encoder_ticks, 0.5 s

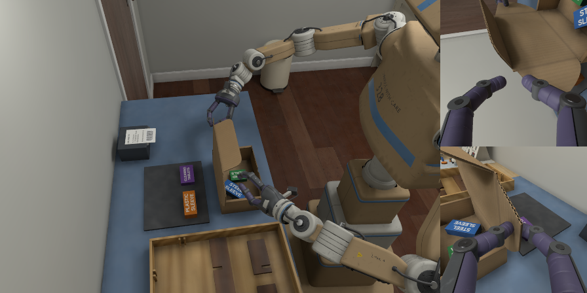R joints 64 29 -72 50 -28 32 140, 615 -128 171, 45 84 -31, 88 -47 0, 0, tips 0 -7 145, 0 8 146. L joints 37 47 -35 97 -36 4 51, 539 178 236, 60 -76 -26, -10 26 -96, 18, tips 0 18 145, 0 -17 146. Torso joints 609. Base. Camera 614 752 1041, -1 -66 -75, -100 3 0
2779,2373,1234,2617,1735,2416,3639,0,0,-7,145,0,8,146,2475,2582,1651,3155,1641,2090,2632,18,0,18,145,0,-17,146,609,0,0,2048

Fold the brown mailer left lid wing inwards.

2778,2373,1235,2618,1735,2414,3640,0,0,5,140,0,-11,137,2413,2575,1764,3106,1566,2122,3102,21,0,19,146,0,-19,147,609,0,0,2048
